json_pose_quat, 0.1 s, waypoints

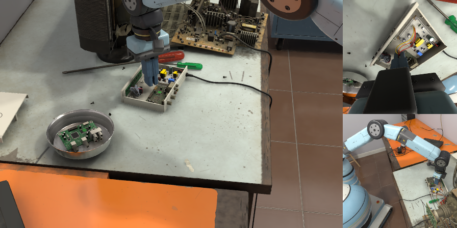R 356 -813 796, 1 10 -99, -99 14 0, 4. Camera 985 89 1547, -48 -62 -62, -79 61 0
{"arm": {"position": [0.356, -0.813, 0.796], "rotation": [0.039, -0.657, 0.752, 0.033], "gripper": 0.004}}

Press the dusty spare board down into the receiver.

{"arm": {"position": [0.354, -0.809, 0.796], "rotation": [0.054, -0.502, 0.862, 0.032], "gripper": 0.000}}
